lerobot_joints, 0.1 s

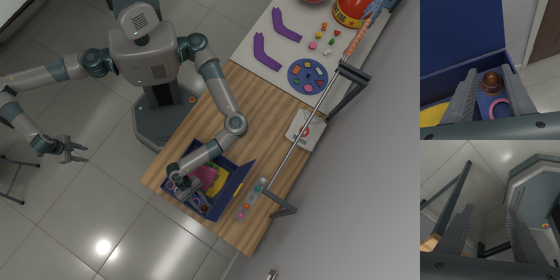R joints 88 87 -91 123 -75 76 -56, 420 -408 113, 0 34 -94, -100 1 0, 51. L joints 91 18 -101 88 47 -91 107, 788 141 121, 60 38 -71, 55 -84 0, 38. Torso joints 637. Base. Camera 907 132 1586, -29 7 -95, 18 98 1
{"right_j1.pos": 88.4, "right_j2.pos": 87.3, "right_j3.pos": -90.7, "right_j4.pos": 123.1, "right_j5.pos": -74.9, "right_j6.pos": 76.3, "right_j7.pos": -55.9, "right_grip.pos": 40, "left_j1.pos": 90.5, "left_j2.pos": 18.3, "left_j3.pos": -101.2, "left_j4.pos": 88.4, "left_j5.pos": 47.0, "left_j6.pos": -91.0, "left_j7.pos": 107.4, "left_grip.pos": 29, "t1.pos": 637.1, "forward.pos": 0.0, "left.pos": 0.0, "turn_left.pos": 0.0}

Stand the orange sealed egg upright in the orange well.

{"right_j1.pos": 88.3, "right_j2.pos": 87.2, "right_j3.pos": -90.8, "right_j4.pos": 123.1, "right_j5.pos": -75.1, "right_j6.pos": 76.1, "right_j7.pos": -56.0, "right_grip.pos": 40, "left_j1.pos": 91.8, "left_j2.pos": 18.3, "left_j3.pos": -101.0, "left_j4.pos": 89.4, "left_j5.pos": 48.2, "left_j6.pos": -92.0, "left_j7.pos": 107.5, "left_grip.pos": 29, "t1.pos": 638.5, "forward.pos": 0.0, "left.pos": 0.1, "turn_left.pos": 0.0}
